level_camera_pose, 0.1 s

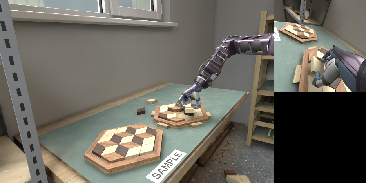R 210 294 740, -7 94 -33, -98 -1 19, 21, tips 13 16 91, 14 60 92, 5 38 53, -8 36 47, -18 35 43. Base. Camera 359, -1 26 97, 100 5 0
R552573435493594467402499519021t500500500i500500500m500500500r500500500l500500500 B500500500

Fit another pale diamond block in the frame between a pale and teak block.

R552574435493594467402499520006t500508497i501492497m500500501
